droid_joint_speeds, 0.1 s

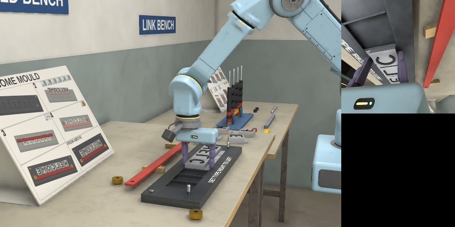R joints -54 49 -32 104 27 45 78, 495 277 35, 0 0 -100, 100 0 0, 60. Torso joints 525. Camera 148 1358 383, 34 -92 -19, -94 -34 0

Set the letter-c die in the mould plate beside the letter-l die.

[0.00, 0.00, 0.00, 0.00, 0.00, 0.00, 0.00, 0.10, 0.000]
